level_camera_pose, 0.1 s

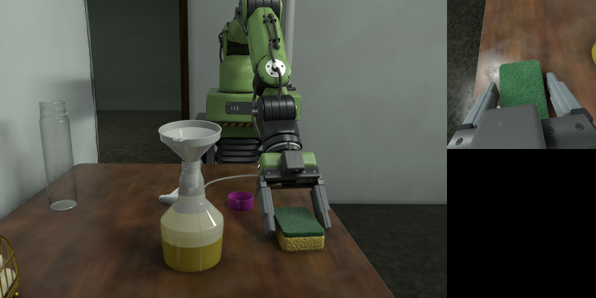R 120 262 529, 9 72 -69, -99 0 -13, 80. Camera 285, 0 25 97, 100 -1 0
R530565382509572431401500487080

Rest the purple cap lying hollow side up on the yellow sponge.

R530565383509572431401500487080
